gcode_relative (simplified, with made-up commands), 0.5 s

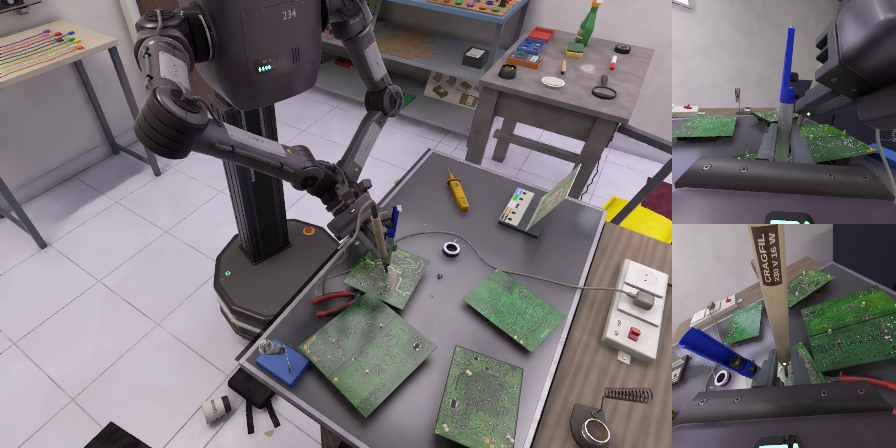R 541 -18 140, 82 19 -55, 5 -96 -26, 17. L 522 24 106, 96 -25 8, -26 -97 4, 18. Base. Camera 994 -490 847, -57 44 -70, 61 79 0

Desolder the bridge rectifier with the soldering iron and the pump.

T1 G91 G1 X7.9 Y6.8 Z2.3 A0.0 B0.0 C0.0 S0.0
T2 G91 G1 X-1.0 Y-3.3 Z-8.3 A1.6 B0.1 C0.0 S0.0
